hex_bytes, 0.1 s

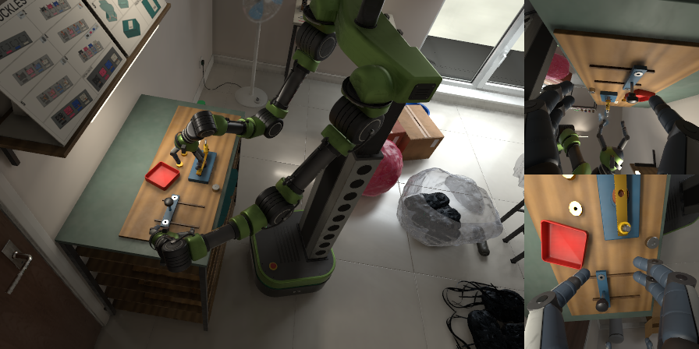R -182 1037 902, 0 100 0, 99 0 -13, 61, tips 0 -40 145, 12 38 147, -12 38 147. L -193 1078 614, 10 70 71, -99 0 14, 107, tips 0 63 145, 12 -61 146, -12 -61 147. Base. Camera 2082, 9 76 64, 99 -11 0

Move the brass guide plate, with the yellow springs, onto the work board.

91484981D80080080084B80080080080080080080080080080080080080080080026E800800800800800800800800800800800800
